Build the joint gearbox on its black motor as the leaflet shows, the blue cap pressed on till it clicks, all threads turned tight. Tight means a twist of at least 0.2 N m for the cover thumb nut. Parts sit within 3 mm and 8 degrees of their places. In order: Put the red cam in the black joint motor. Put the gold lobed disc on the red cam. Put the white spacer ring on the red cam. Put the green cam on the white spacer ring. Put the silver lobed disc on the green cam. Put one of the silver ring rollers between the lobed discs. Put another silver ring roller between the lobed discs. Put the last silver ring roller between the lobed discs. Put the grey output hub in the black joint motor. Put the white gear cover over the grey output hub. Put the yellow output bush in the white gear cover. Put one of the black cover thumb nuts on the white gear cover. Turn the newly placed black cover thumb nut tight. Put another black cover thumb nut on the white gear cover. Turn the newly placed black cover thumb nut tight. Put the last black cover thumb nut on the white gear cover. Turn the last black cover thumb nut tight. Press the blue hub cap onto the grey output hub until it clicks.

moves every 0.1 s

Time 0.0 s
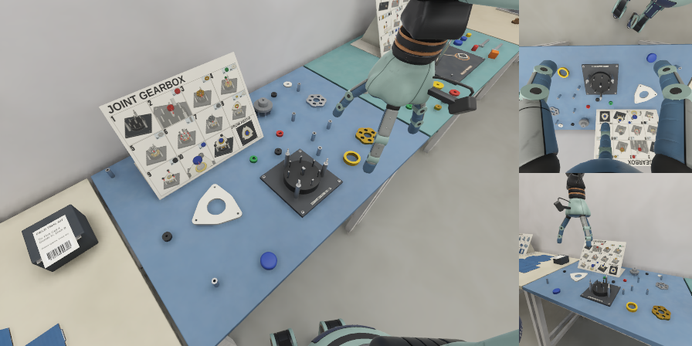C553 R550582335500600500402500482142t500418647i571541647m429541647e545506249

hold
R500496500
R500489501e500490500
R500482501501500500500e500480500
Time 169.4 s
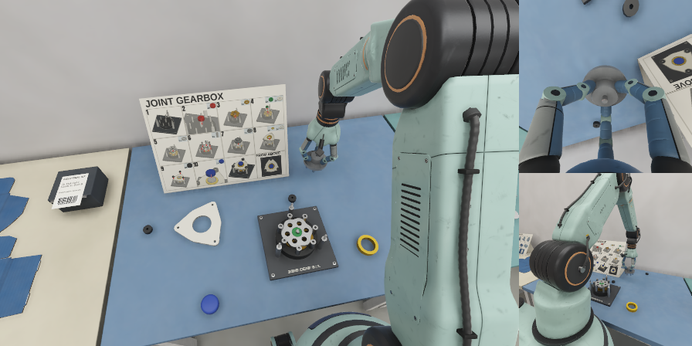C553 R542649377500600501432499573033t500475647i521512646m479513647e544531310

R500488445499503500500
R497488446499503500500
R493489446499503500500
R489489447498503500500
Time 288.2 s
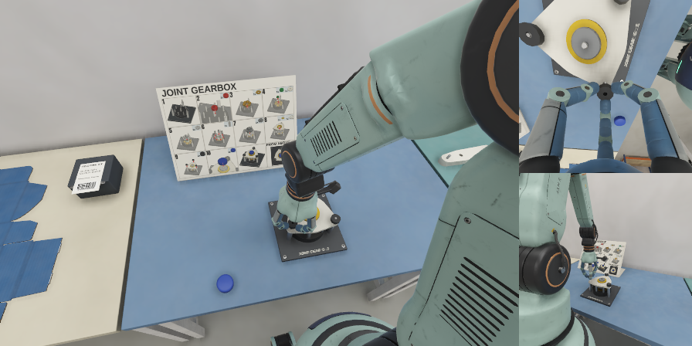C553 R518646322500600500482500402021t500481646i516509647m484509647e537512277

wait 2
R500502500
R500504500
R500505500
R500505500501500501500
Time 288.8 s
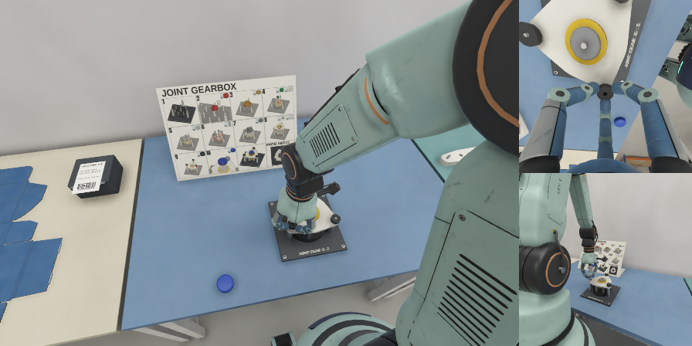C553 R518648322500600500482500402021t500481646i516509647m484509647e536512278

R500505500
R500504500500500500500
R500504500
R500504500
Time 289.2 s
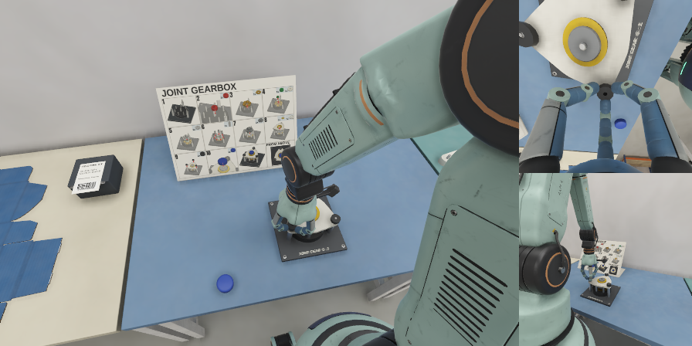C553 R518650322500600500482500402021t500481646i516509647m484509647e536513280

R500503500
hold
hold
R500501500500522500500t500508496i490495495m511494494
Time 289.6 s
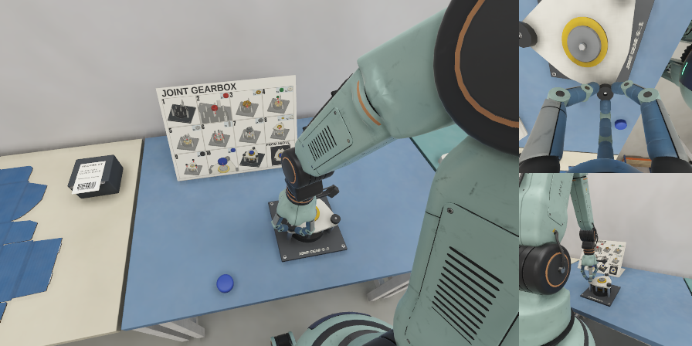C553 R518650322500600500478500403021t500481646i516509647m484509647e535513280

R500501500500543500500t500509496i488494494m513493493
R500501500500550500500
R500501500500552500500
R500501500500552500500
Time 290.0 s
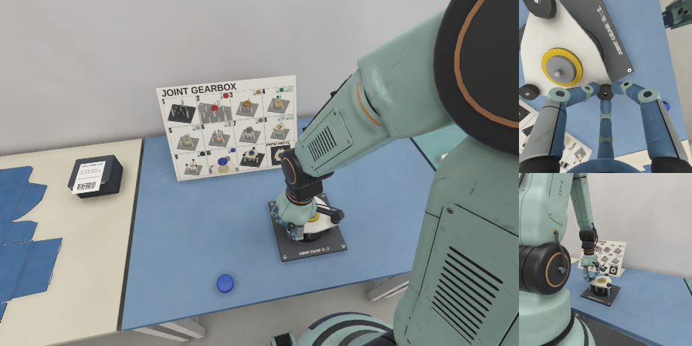C553 R518650322500600501417500444020t500482646i516509646m485509646e535513280

R500500500500551500500
R501500500500552500500
R501501500499551500500
R500501500499551500500
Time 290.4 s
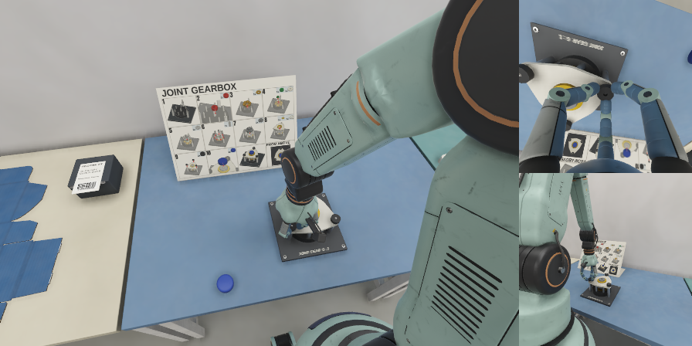C553 R518650322500600500402500518020t500482646i516509646m485509646e535514280

R501501500500551499500
R501501500500551499500
R500501499500552500500
R500500499500551500500
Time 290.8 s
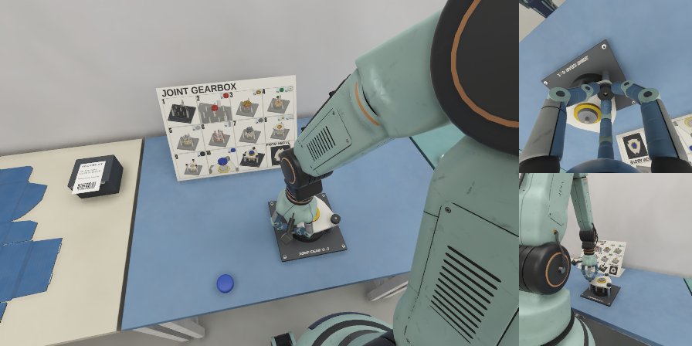C553 R518650322500600500443500582020t500482646i516509646m485510646e535514281

R501500500500552500500i487495494m511491494
R500501500500551500500
R500501499500552500500
R501501499500551500500
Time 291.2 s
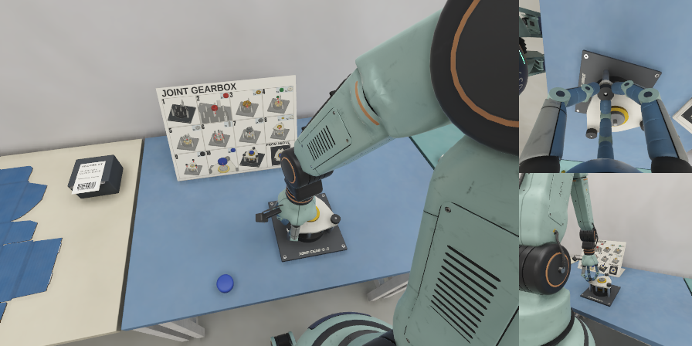C553 R518651322500600500517500599020t500482646i516509646m485509646e535514281

R500501499500551500500
R500501499500552500500
R501501499500551500500
R500501499500551500500
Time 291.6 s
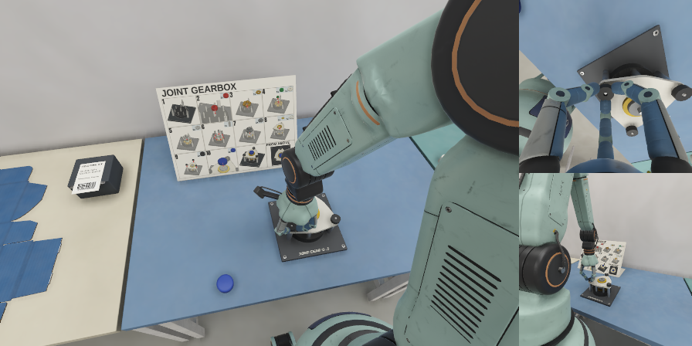C553 R518651322500600500581500559020t500482646i516509646m485509646e535514281

R500501499500552500500
R500501499500552500500
R500501500499552500500
R500501500499552500500
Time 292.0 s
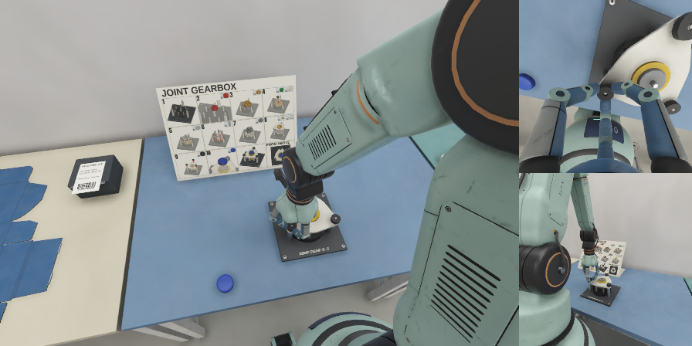C553 R518651322499600499599501485020t500482646i516509646m485509646e535514281

R500501499500551499500
R500501499500552499500
R500501500500547500500
R500501500500529500500
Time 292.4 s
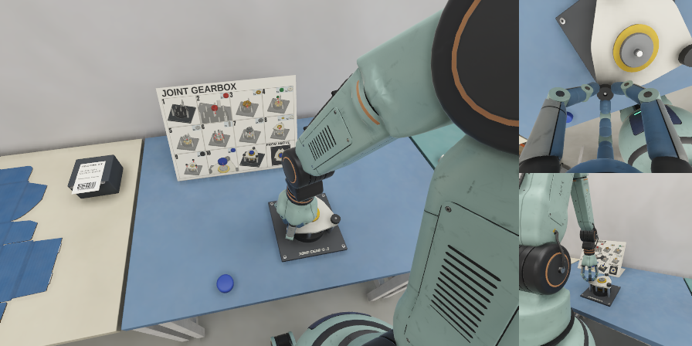C553 R518651322499600500565500424020t500481646i516509646m485509646e535514281

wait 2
R500501500500500500500
hold
Rt500507497i491496496m509495495
Rt500502499i497499499m503498499
R500501500500499500500t500499500i501501500m499500500
Rt500497500i503502500m497501500
